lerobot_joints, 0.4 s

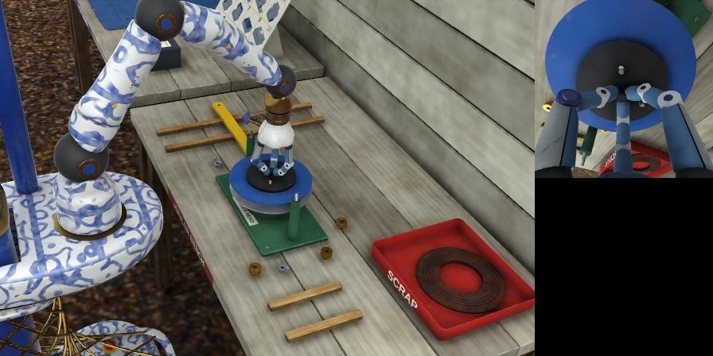R joints -7 27 -7 103 4 50 -2, 515 13 125, 0 0 -100, 100 1 0, 9, tips 0 -16 143, 10 4 143, -9 4 143. Torso joints 496. Base. Camera -40 -1127 1063, 34 72 -61, 92 -39 6
{"j1.pos": -7.0, "j2.pos": 27.3, "j3.pos": -6.8, "j4.pos": 103.4, "j5.pos": 3.9, "j6.pos": 49.7, "j7.pos": -2.3, "grip.pos": 6, "thumb_x.pos": 0.0, "thumb_y.pos": -16.4, "thumb_z.pos": 142.5, "index_x.pos": 10.2, "index_y.pos": 4.5, "index_z.pos": 142.8, "middle_x.pos": -9.3, "middle_y.pos": 4.1, "middle_z.pos": 142.6, "t1.pos": 495.8, "forward.pos": 0.0, "left.pos": 0.0, "turn_left.pos": 0.0}

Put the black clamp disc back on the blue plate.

{"j1.pos": -6.7, "j2.pos": 27.2, "j3.pos": -6.5, "j4.pos": 103.2, "j5.pos": 3.7, "j6.pos": 49.9, "j7.pos": -3.4, "grip.pos": 7, "thumb_x.pos": 0.0, "thumb_y.pos": -17.7, "thumb_z.pos": 142.7, "index_x.pos": 11.2, "index_y.pos": 4.6, "index_z.pos": 142.8, "middle_x.pos": -10.1, "middle_y.pos": 5.1, "middle_z.pos": 142.8, "t1.pos": 495.9, "forward.pos": 0.1, "left.pos": 0.1, "turn_left.pos": 0.0}
